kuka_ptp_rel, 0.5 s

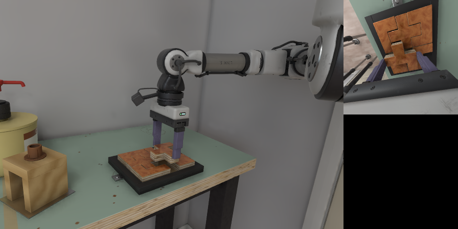R joints 70 91 -94 132 -92 86 -17, 593 -24 67, -1 1 -100, 98 -19 -1, 82. Torso joints 633. Camera 226 376 299, 64 -72 -25, -73 -68 7

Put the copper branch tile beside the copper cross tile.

PTP_REL {A1 0.30, A2 -0.27, A3 -0.76, A4 0.44, A5 -0.83, A6 -0.42, A7 -0.80}
GRIP(73.9)
